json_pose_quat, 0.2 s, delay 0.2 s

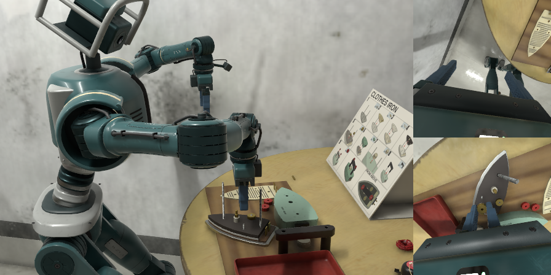R 387 -178 891, 0 0 -100, 9 100 0, 20. L 340 297 1008, 0 1 -100, 0 -100 -1, 110. Base. Camera 203 -1235 1467, 9 93 -35, 99 -10 -4
{"right": {"position": [0.387, -0.178, 0.891], "rotation": [0.001, 0.046, 0.999, 0.001], "gripper": 0.020}, "left": {"position": [0.340, 0.297, 1.008], "rotation": [0.003, -1.000, 0.000, 0.002], "gripper": 0.110}, "base": [0.000, 0.000, 0.000]}

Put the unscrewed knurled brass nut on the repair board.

{"right": {"position": [0.412, -0.190, 0.948], "rotation": [-0.002, 0.060, 0.998, -0.002], "gripper": 0.000}}
